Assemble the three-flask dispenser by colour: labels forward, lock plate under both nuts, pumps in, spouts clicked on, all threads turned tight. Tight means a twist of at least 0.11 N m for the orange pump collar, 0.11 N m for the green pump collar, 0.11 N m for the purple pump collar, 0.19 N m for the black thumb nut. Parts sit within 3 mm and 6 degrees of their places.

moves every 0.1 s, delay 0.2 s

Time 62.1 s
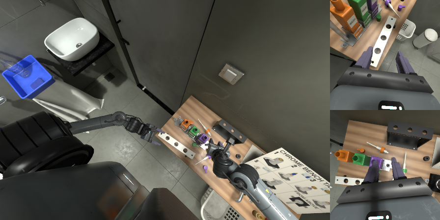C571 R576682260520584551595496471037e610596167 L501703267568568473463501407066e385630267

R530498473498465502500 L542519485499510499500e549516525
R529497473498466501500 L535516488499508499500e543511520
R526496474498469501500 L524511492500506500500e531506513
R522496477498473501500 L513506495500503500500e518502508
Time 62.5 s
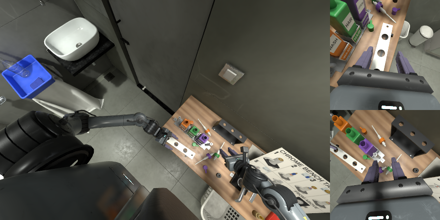C571 R589682249491585551597497523037e611583151 L521712260564567462449500414066e406639279

R515497485498481501500 L505502498e508500506
R508499492498489501500 L501501500500501500500e503498506
R503500497 Le502498507
R501500499500499500500
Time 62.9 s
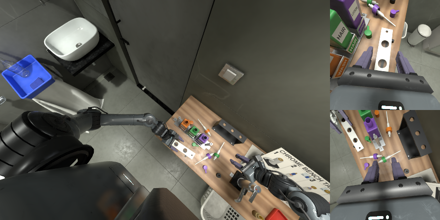C571 R598681239471586541581499559037e611578148 L528715257562566458444500417066e415641284

hold
hold
L500500500
hold
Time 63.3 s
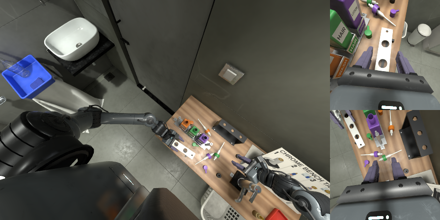C571 R599681238469587539578500562037e611578149 L528715257562566458443500418066e416640286

L501502499e502499503
L503507497e506498506
L506512496e511499507
L508518494e516502505
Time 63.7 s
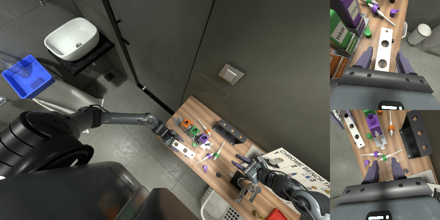C571 R599681238469587539579500562037e611578149 L529716257562566458443500418066e416640286

R500500500 L509519493e517503504
L507515495e513502503
L504509498e508500502
hold
